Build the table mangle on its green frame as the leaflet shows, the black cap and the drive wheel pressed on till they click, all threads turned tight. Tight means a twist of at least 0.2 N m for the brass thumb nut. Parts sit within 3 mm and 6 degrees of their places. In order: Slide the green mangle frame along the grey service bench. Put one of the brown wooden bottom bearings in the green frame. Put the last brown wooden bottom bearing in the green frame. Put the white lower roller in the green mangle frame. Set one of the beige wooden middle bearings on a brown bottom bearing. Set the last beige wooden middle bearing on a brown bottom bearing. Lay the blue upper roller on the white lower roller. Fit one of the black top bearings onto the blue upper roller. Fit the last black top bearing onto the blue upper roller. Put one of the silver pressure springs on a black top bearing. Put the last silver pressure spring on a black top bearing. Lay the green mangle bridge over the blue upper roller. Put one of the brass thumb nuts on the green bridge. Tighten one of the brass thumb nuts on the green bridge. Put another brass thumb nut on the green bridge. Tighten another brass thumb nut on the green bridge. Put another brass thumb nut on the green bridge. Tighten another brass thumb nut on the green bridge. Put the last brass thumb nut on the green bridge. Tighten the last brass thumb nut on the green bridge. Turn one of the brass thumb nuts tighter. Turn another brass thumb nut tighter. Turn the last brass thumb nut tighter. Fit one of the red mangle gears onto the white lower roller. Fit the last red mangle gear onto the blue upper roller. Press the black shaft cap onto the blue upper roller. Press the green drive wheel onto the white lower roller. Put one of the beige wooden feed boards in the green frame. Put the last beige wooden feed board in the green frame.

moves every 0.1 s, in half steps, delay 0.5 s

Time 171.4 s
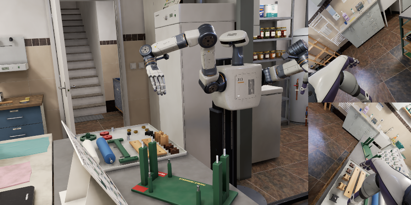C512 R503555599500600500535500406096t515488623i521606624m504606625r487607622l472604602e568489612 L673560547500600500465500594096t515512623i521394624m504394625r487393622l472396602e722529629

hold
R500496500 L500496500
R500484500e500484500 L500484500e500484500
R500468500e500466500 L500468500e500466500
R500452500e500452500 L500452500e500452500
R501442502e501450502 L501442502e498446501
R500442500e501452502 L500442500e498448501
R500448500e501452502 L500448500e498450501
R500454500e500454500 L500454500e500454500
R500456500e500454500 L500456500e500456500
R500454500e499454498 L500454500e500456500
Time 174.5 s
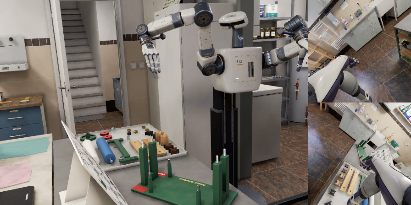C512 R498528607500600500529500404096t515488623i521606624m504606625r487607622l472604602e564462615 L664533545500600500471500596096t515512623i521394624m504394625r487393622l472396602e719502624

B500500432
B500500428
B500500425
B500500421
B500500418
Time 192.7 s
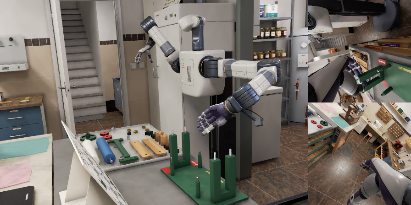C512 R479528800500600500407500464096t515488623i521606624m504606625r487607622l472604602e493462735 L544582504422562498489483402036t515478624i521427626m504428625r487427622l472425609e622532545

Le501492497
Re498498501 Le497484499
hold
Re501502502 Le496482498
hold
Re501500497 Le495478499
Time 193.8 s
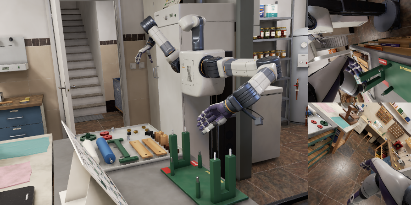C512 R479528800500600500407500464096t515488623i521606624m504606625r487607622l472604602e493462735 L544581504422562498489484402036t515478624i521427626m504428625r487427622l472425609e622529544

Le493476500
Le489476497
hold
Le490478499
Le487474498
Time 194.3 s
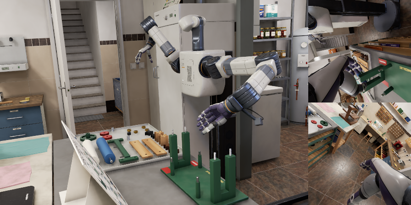C512 R479528800500600500407500464096t515488623i521606624m504606625r487607622l472604602e493462735 L544581504422562499489483402036t515478624i521427626m504428625r487427622l472425609e621524544

Le485472497
Le485476497
Le483474498
Le481470499
L497498506501490497500
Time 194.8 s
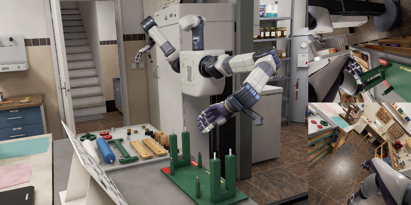C512 R479528800500600500407500464096t515488623i521606624m504606625r487607622l472604602e493462735 L544581504422562498489483402036t515478624i521427626m504428625r487427622l472425609e619519544

L491498517501478495500
L489496525502466492500
L489496529502460492500
L486496529501458490500
L486496529504458491500e508442530
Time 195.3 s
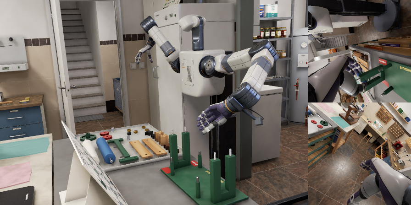C512 R479528800500600500407500464096t515488623i521606624m504606625r487607622l472604602e493462735 L544581504422562498489483402036t515478624i521427626m504428625r487427622l472425609e615513543

L485498527504460491500
L485498527504460491500
L484498528505460493500
L484496528507460492500
L484498528507458492500
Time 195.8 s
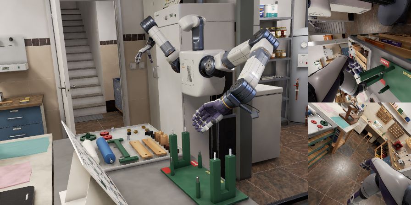C512 R480528800500600500407500464096t515488623i521606624m504606625r487607622l472604602e493462735 L541581509429567479514485402036t515478624i521427626m504428625r487427622l472425609e617500549

L484498525507460492500
L483500526506460494500
L484500525509460495500
L484500525509460495500
L484500525509458495500
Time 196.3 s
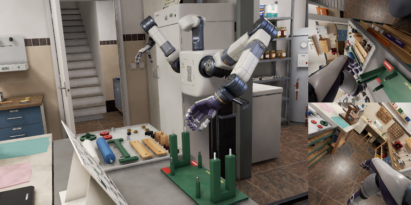C512 R479528800500600500407500464096t515488623i521606624m504606625r487607622l472604602e493462735 L538581514445573460545486412036t515478624i521427626m504428625r487427622l472425609e618489555

L483500526509458495500
L483500526509460495500
L483502523510460497500
L483502523510460497500
L483502523509460499500
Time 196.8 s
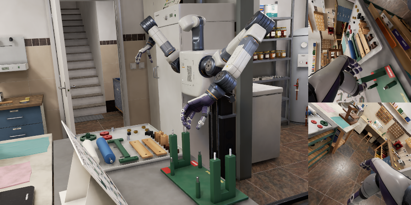C512 R479528800500600500407500464096t515488623i521606624m504606625r487607622l472604602e493462735 L535581520465579449571488431036t515479624i521427626m504428625r487427622l472425609e616482559

L483502523509460499500
L483502523509458499500
L485502522511458498500
L485504522510460501500
L482504522510460501500
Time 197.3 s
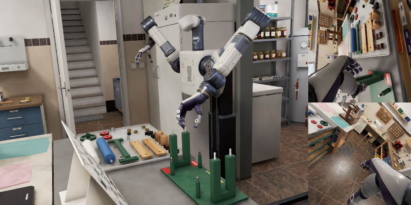C512 R479528800500600500407500464096t515488623i521606624m504606625r487607622l472604602e493462735 L532581526486584447590489458036t515479624i521427626m504428625r487427622l472425609e612478560

L484504521510460501500
L485504522510460501500
L488502516506470503500
hold
hold
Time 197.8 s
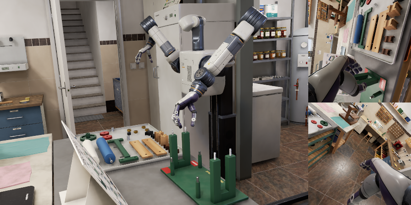C512 R479528800500600500407500464096t515488623i521606624m504606625r487607622l472604602e493462735 L529582532504588452599490490036t515479624i521427626m504428625r487427622l472425609e608478558

hold
hold
L495502507503486501500
L488504516506470503500
L485506522509460504500
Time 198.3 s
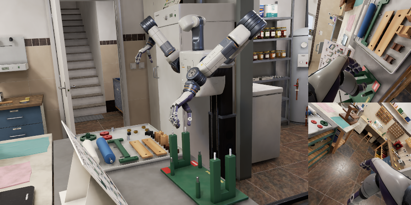C512 R479528800500600500407500464096t515488623i521606624m504606625r487607622l472604602e493462735 L526583536515591461598492517036t515479624i521427626m504428625r487427622l472425609e606482554

L484506521509458504500
L486506520508458507500
L487508521508458507500
L487508521507460508500e468526477
L487508521507460508500
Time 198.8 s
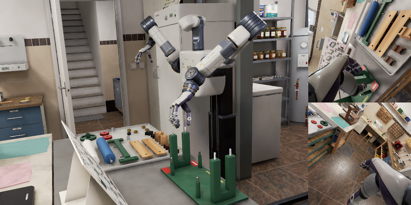C512 R480528800500600500407500464096t515488623i521606624m504606625r487607622l472604602e493462735 L526583537517592464597492525036t515479624i521427626m504428625r487427622l472425609e605484552

L487506521507460508500
L487506521507458508500
L487508521505458509500
L487508521505458509500
L487508521505460509500
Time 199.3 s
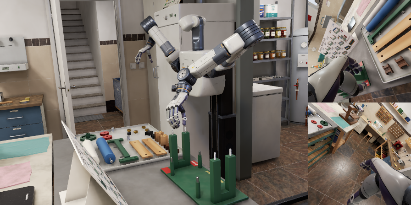C512 R480528800500600500407500464096t515488623i521606624m504606625r487607622l472604602e493462735 L523585543523595477583494556036t515479624i521427626m504428625r487427622l472425609e600493546

L490508522505460509500
L490510522502460508500
L488510523501460509500
L488510523501458509500
L490510522502458511500
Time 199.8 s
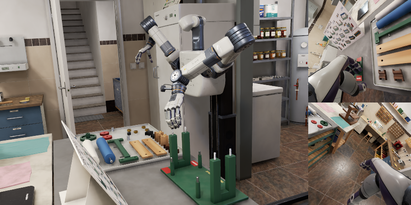C512 R479528800500600500407500464096t515488623i521606624m504606625r487607622l472604602e493462735 L520587549521597489559496580036t515479624i521427626m504428625r487427622l472425609e589495543

L490510522502460511500
L490510522499460510500
L488510523499460510500
L488510523499458510500
L488512523499458510500
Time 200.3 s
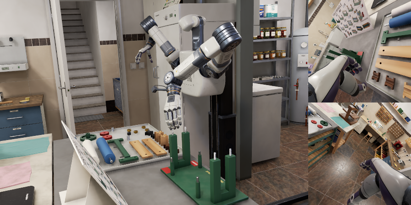C512 R479528800500600500407500464096t515488623i521606624m504606625r487607622l472604602e493462735 L517589554516599498530497595036t515479624i521427626m504428625r487427622l472425609e575494544

L488514523498460508500
L489522525496460509500
L490532522495462507500
L493550516499474505500
L497558506499486503500
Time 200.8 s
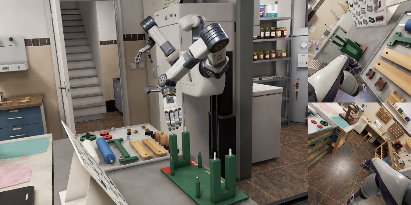C512 R479528800500600500407500464096t515488623i521606624m504606625r487607622l472604602e493462735 L514591560507600502496499600036t515479624i521427626m504428625r487427622l472425609e563494546

L501542502
L500518500
L500502500
hold
hold
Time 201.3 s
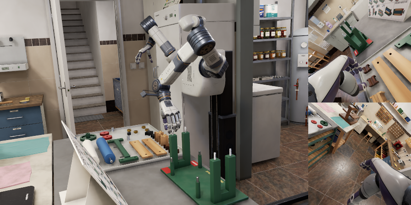C512 R479528800500600500407500464096t515488623i521606624m504606625r487607622l472604602e493462735 L511598565500600500466500594036t515479624i521427626m504428625r487427622l472425609e549497549

hold
hold
hold
hold
L493520495500502500500
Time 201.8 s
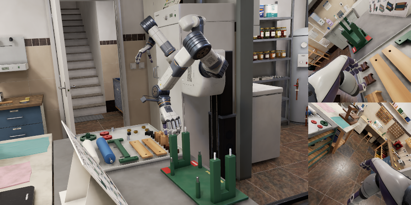C512 R480528800500600500407500464096t515488623i521606624m504606625r487607622l472604602e493462735 L511603565500600500464500593036t515479624i521427626m504428625r487427622l472425609e546500550

L484542493502504499500
L483554491
L487550494
L494544497
L500538500e475516509
L503524501e481506511
L500510500
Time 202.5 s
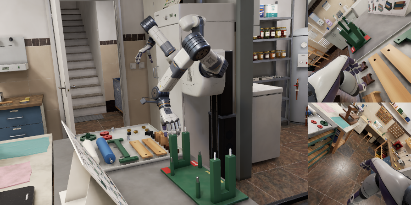C512 R480528800500600500407500464096t515488623i521606624m504606625r487607622l472604602e493462735 L510607565500600500465500594036t515479624i521427626m504428625r487427622l472425609e544502550

hold
hold
hold
Lt500496501i500506500m500504501r500506500l500506500
hold
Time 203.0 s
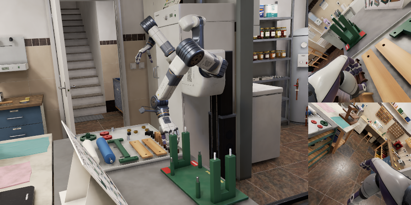C512 R479528800500600500407500464096t515488623i521606624m504606625r487607622l472604602e493462735 L508617564500600501466500594036t515479624i521427626m504428625r487427622l472425609e538507551

Lt500496500i500506500m500505500r500506500l500506500
Lt500495500i500506500m500506500r500506500l500505500
Lt500499500i500506500m500506500r500506500l500505500
Li500501500m500505500r500506500l501505500
Lt500493498i500504499m500501499r500502499l501505500
